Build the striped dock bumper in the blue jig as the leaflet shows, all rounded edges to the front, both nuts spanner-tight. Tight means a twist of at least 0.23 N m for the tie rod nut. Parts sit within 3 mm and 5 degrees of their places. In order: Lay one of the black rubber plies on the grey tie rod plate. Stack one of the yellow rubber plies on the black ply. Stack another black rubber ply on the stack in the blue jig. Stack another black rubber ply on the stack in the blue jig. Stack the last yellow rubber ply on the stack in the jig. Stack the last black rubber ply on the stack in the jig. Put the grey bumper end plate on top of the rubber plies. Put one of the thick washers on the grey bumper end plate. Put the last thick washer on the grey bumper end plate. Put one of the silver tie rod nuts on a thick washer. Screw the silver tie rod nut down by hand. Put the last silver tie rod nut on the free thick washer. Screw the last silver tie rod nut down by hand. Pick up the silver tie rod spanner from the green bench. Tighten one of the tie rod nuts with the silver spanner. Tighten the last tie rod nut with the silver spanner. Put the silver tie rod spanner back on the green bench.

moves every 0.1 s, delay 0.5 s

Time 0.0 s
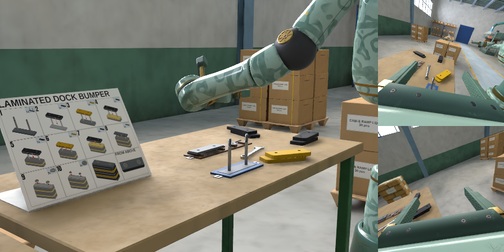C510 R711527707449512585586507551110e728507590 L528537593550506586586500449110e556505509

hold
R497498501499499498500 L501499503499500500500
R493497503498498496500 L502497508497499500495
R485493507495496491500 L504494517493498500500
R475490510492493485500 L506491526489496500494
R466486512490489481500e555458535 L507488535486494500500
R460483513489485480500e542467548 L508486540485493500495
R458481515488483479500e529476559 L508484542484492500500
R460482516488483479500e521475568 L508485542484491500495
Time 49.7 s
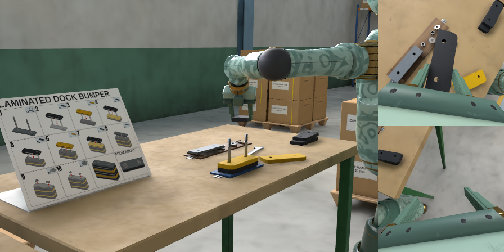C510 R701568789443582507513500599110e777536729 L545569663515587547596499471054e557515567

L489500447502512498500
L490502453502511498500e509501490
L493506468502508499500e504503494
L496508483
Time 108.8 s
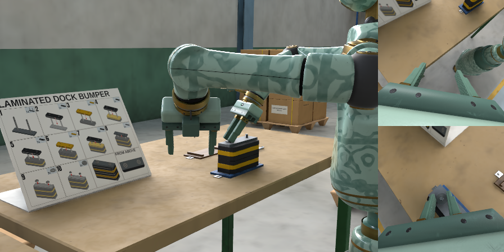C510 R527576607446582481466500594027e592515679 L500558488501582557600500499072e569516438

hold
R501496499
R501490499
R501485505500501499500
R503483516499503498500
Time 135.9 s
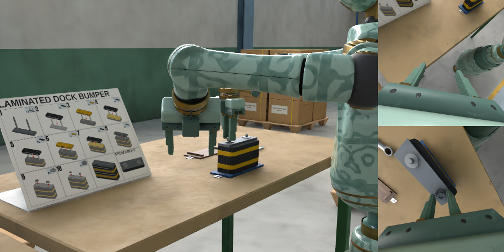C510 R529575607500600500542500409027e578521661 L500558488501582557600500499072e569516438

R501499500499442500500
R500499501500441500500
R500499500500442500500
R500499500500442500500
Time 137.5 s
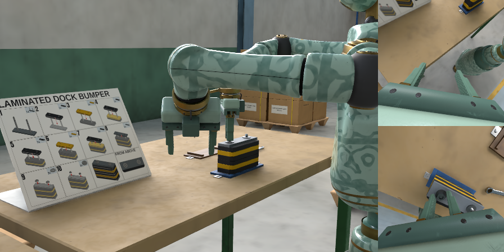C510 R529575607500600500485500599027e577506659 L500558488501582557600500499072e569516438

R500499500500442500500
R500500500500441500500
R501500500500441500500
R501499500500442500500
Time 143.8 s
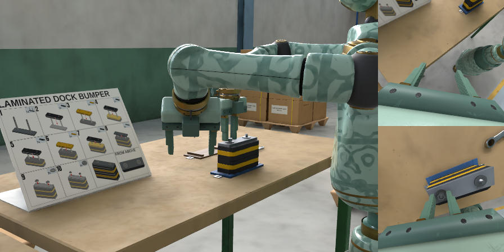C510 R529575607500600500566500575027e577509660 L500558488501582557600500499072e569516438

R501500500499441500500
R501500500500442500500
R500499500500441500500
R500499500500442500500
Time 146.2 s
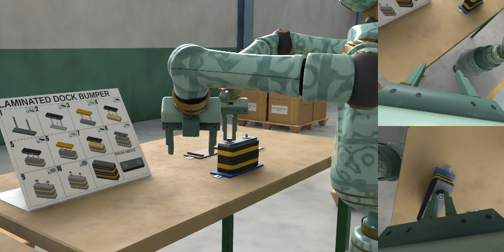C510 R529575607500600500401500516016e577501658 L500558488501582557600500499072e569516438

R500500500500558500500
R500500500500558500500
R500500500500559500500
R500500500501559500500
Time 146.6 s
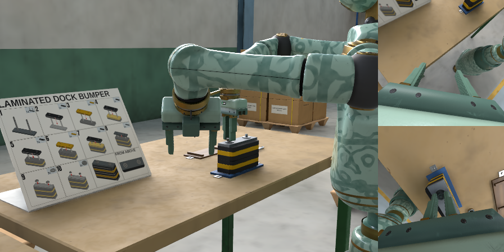C510 R529575607500600500448500586016e577505659 L500557488501582557600500499072e569517438

R500500500501559500500
R500500500500558500500
R500500499500558500500
R500500499500558500500
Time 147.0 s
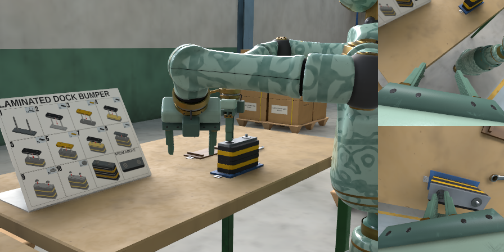C510 R529576607500600500532500595016e577508660 L500558488501582557600500499072e569517438

R500500499500558500500
R500500499500558500500
R500500499500559500500
R500500499500558501500
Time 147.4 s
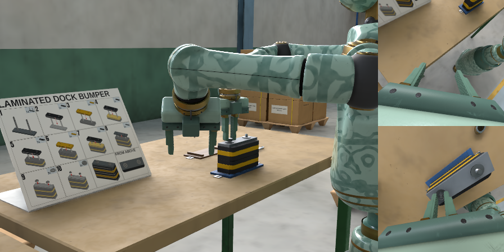C510 R529576607500600500593500536016e577512661 L500558488501582557600500499072e569517438

R500500499500545501500
R500500499500522500500e501509499
hold
hold
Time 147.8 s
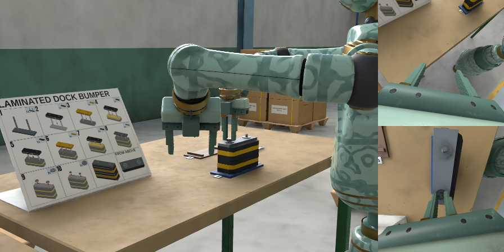C510 R529576607500600500587500451016e578517661 L500558488501582557600500499072e569517438

hold
R500500499500499500511
hold
hold
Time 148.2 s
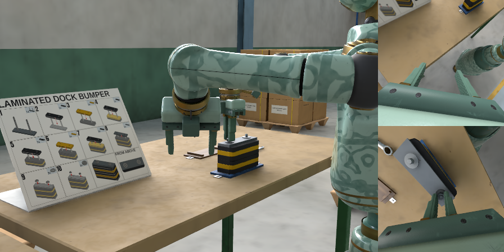C510 R529576607500600500542500409016e578521661 L500558488501582557600500499072e569517438

hold
R501499500500487500500
R501499500500464500500
R501500500500447500500
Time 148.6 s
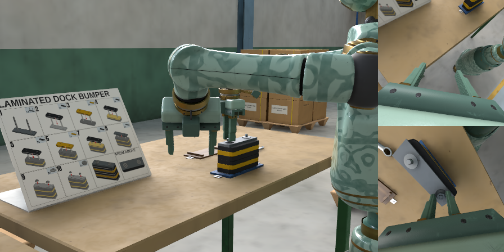C510 R529576607500600500541500409027e578521661 L500558488501582557600500499072e569516438

R501499500499442500500
R501499500499442500500
R500499501500441500500
R500500501500442500500
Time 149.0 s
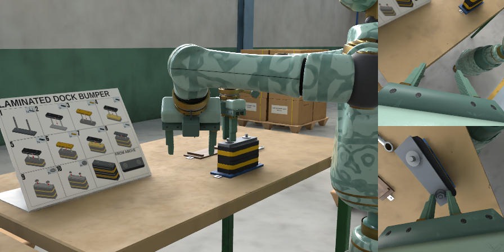C510 R529576607500600500554500416027e578521660 L500558488501582557600500499072e569516438

R500499500500442500500
R500499500500441500500
R501499500500441500500
R501499500500441500500
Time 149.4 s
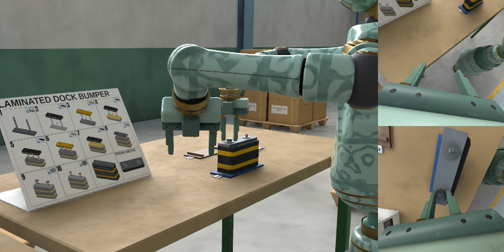C510 R529576607500600500599500487027e578516661 L500558488501582557600500499072e569516438

R501499500499441500500
R500500500499442500500
R500500501500442500500
R500499500500442500500
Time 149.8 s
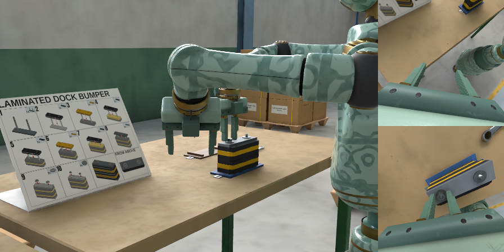C510 R529576607500600500574500567027e577511660 L500558488501582557600500499072e569516438

R501499500500442500500
R500499500500442500500
R500500500500442500500
R500499500499442500500
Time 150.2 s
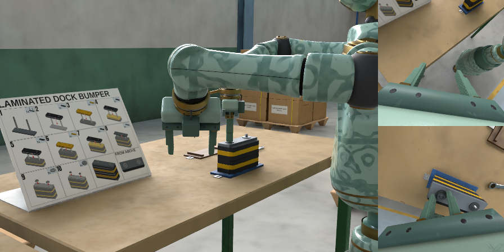C510 R529576607500600500496500600027e577507659 L500558488501582557600500499072e569516438

R501499500500441500500
R501500500500441500500
R501500500500442499500
R500499501500442499500
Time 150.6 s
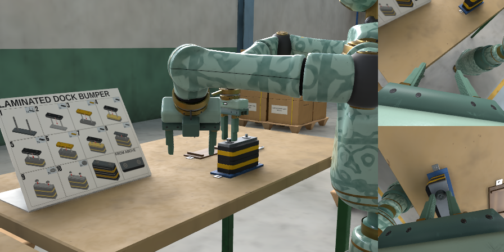C510 R529576607500600500421500561027e577503658 L500558488501582557600500499072e569516438

R500499500499441500500
R501500500499455500473
R501500501500478500500
R500499500
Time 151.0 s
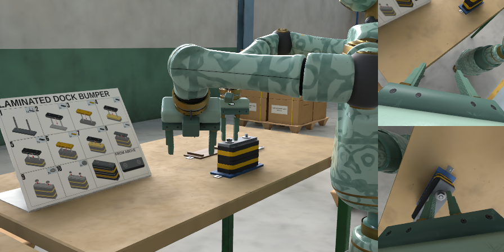C510 R529576607500600500402500479027e577501657 L500558488501582557600500499072e569516438

hold
R500499500500513500500
R500499500500536500500
R500499500501553500500
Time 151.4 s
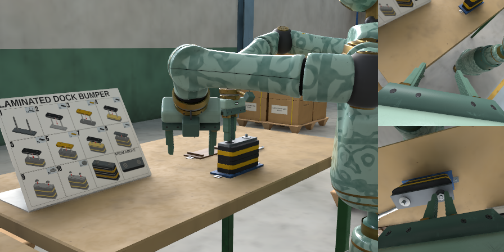C510 R529576607500600499441500419017e577499657 L500558488501582557600500499072e569516438

R500499500501558500500
R500499500500558500500e500508503
R500499500500558500500
R500499500500558501500
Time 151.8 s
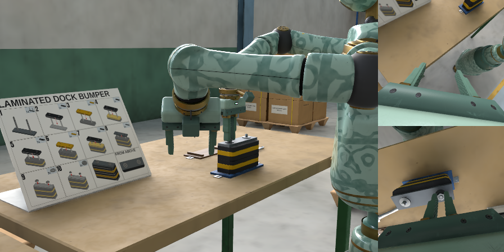C510 R529576607500600500431500428016e577499657 L500558488501582557600500499072e569516438

R500499500500559501500
R500499500500559500500
R500500500500558500500
R501500500501558500500
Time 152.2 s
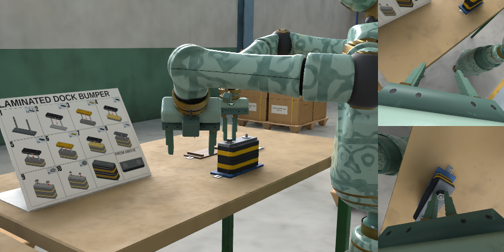C510 R529576607501600500400501505016e577501658 L500558488501582557600500499072e569516438

R501500500501558500500
R501500500500558500500
R501500500500559500500
R501500500500558500500
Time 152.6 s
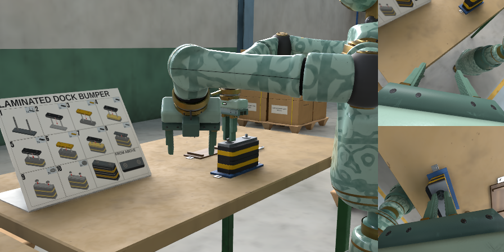C510 R529576607500600500440500580016e577504659 L500558488501582557600500499072e569516438

R500500499500558500500
R500500499500558500500
R500500499500558500500
R500500499500558500500
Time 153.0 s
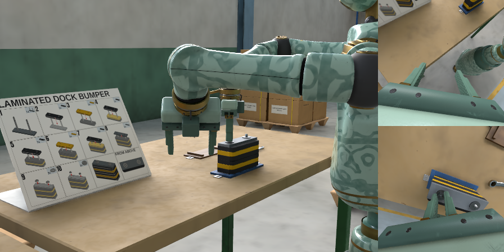C510 R529576607500600500522500597016e577507659 L500558488501582557600500499072e569516438

R500500499500558500500
R500500499500559500500e500515501
R500500499500559500500
R500500499500558500500
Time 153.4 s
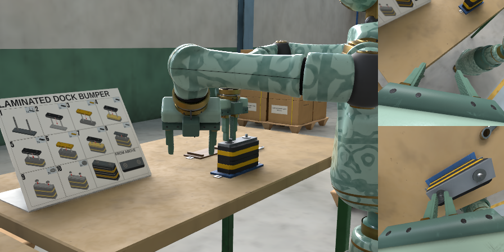C510 R529576607500600500589500546016e577511660 L500558488501582557600500499072e569516438

R500500499500558500500
R500500499500546501500
R500500499500522501500
R500500499500505500500
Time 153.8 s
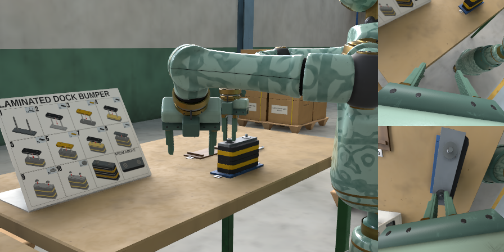C510 R529576607500600500592500461016e578516661 L500558488501582557600500499072e569516438

hold
hold
R500500499500500500511
hold
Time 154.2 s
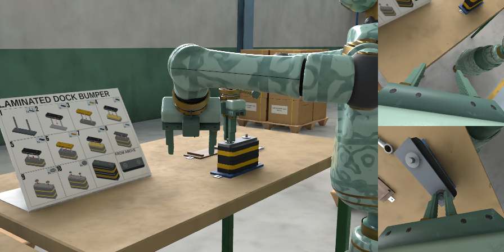C510 R529576607500600500543500410016e578521661 L500558488501582557600500499072e569517438

hold
hold
R501499500500487500500
R501499500500465500500
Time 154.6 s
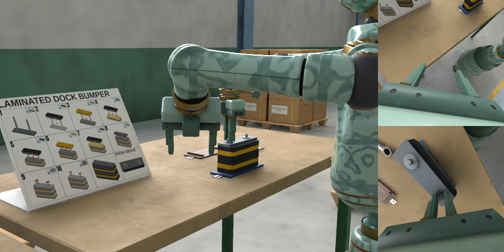C510 R529576607500600500541500409016e578521661 L500558488501582557600500499072e569517438

R501499500500449500500
R500500500500444500500
R500499501499444500500
R500499500499444500500
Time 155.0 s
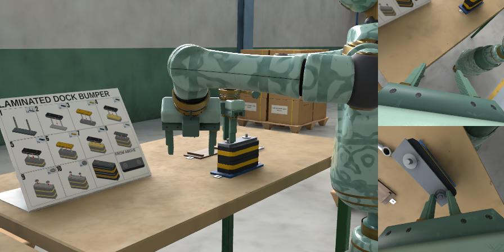C510 R529576607500600500543500410027e578521661 L500558488501582557600500499072e569517438

R500499500500444500500
R501500500500444500500
R501499500500444500500
R501499500500444500500
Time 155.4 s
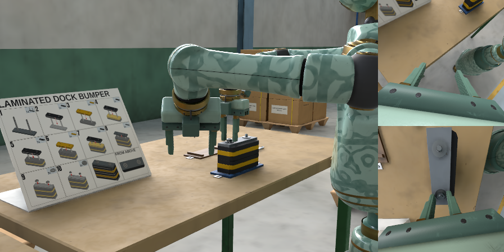C510 R529576607500600500593500462027e578517661 L500558488501582557600500499072e569517438

R500499500500444500500
R500499500500445500500
R500500501499444500500
R500500501499444500500
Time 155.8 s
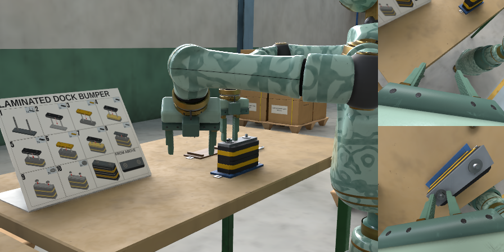C510 R529576607500600500590500544027e577512660 L500558488501582557600500499072e569517438

R500499501500444500500
R501499500500444500500
R501499499500444500500
R501500500500444500500
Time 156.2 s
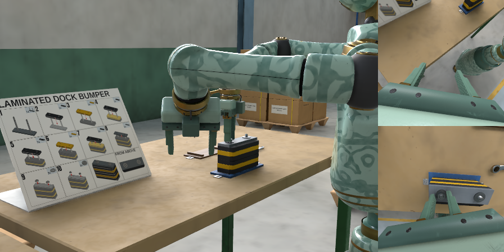C510 R529576607500600500528500596027e577508659 L500558488501582557600500499072e569517438

R500500500500444500500
R500499500500444500500
R501499500499456500473
R501499500499479500500
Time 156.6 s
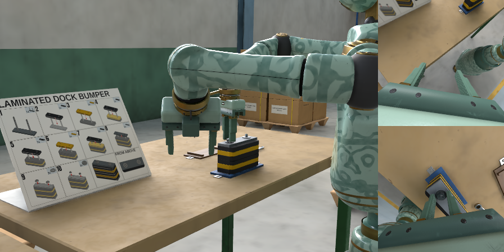C510 R529576607500600500447500585027e577504659 L500558488501582557600500499072e569517438

hold
hold
R500500501500513500500
R500500501500535500500
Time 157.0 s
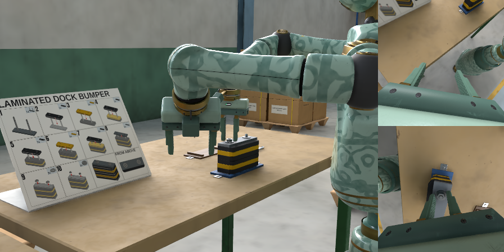C510 R529576607500600500402500519022e577502658 L500558488501582557600500499072e569517438

R500500501501550500500
R501500500501555500500e500509502
R501500500500557500500
R501500500500557500500
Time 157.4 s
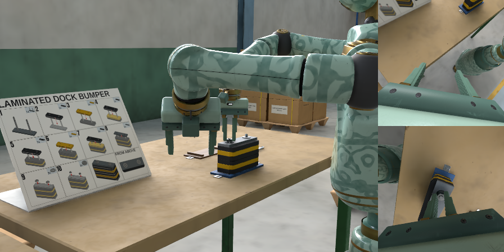C510 R529576607500600500401500511016e577501658 L500558488501582557600500499072e569517438

R501499500500556500500
R501499500500556500500
R501499500500557500500
R501499500500557500500
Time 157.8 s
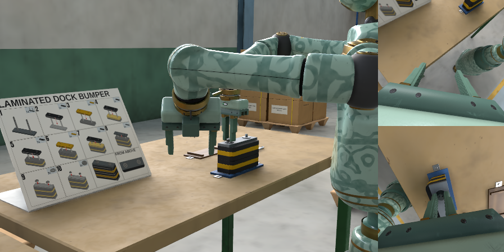C510 R529576607500600500434500575016e577504658 L500558488501582557600500499072e569517438

R501499499500545500500
R501499499500527500500
R501499499500513500500
R501499499500508500500
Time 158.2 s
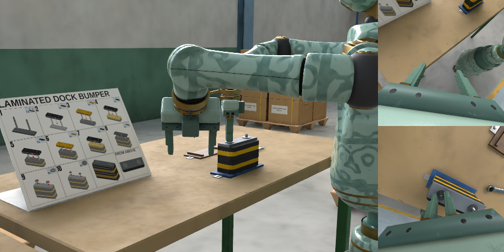C510 R529576607500600500511500599016e577507659 L500558488501582557600500499072e569516438

R501499499500508500500
R501499499500508500500
R501499499500508500500
R501499499500508500500
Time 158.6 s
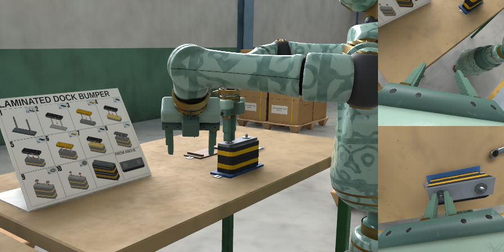C510 R529576607500600500562500578016e577510660 L500558488501582557600500499072e569516438

R501499499500508500500
R501499499499508500500
R501499499499507500500
R501499499500508500500
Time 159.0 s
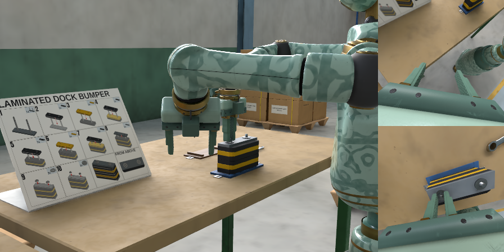C510 R529576607500600500571500571016e577510660 L500558488501582557600500499072e569516438

R501499500500500500500
hold
hold
hold
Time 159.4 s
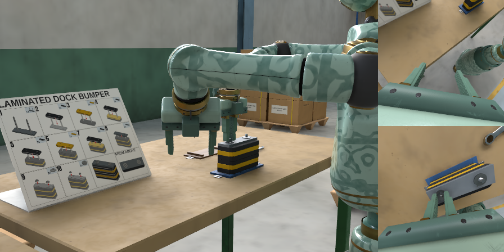C510 R529576607500600500578500562016e577511660 L500558488501582557600500499072e569516438

hold
R500499500500499500515
hold
hold
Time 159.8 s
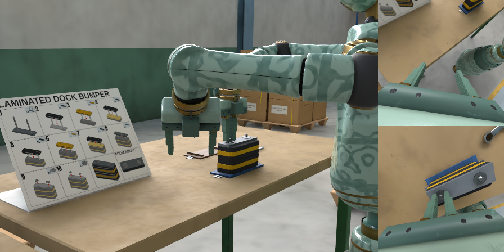C510 R529576607500600500579500561016e578511660 L500558488501582557600500499072e569516438

R501500500
hold
R501495500
R500489500
R501486510500502500500
R504488525500506500500
R506494540500509500500
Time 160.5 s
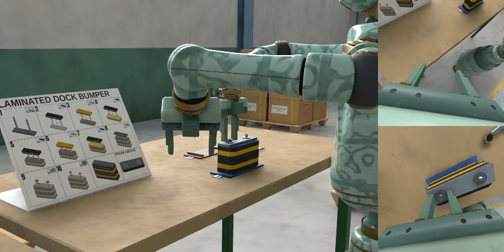C510 R529576607500600500579500562031e578511660 L500558488501582557600500499072e569516438

R507503549500510500500
R507508553500511500500
R508509553500511499500
R507509553500511500500
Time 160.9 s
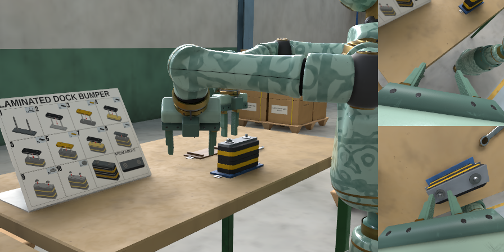C510 R529572610500600500580500560031e578509661 L500558488501582557600500499072e569516438

R507509553501511500500
R507509553501511500500
R507509553501511500500
R507509553500511500500
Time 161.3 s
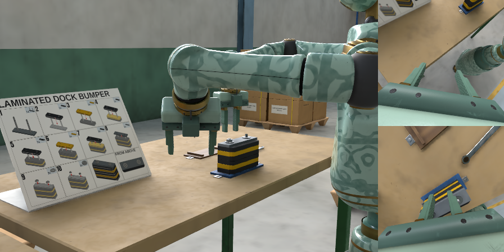C510 R531573631500600499588500547031e587509674 L500558488501582557600500499072e569516438

R507508553500511500500
R507508554501511500500
R507509554501511500500
R508509553501511500500
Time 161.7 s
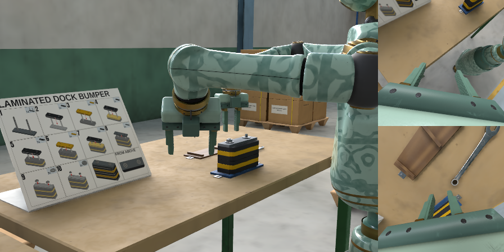C510 R534577654500600500595500532031e598511684 L500558488501582557600500499072e569516438

R508509552501511500500
R506508550501511500500
R505507546501510500500
R504505535500507500500
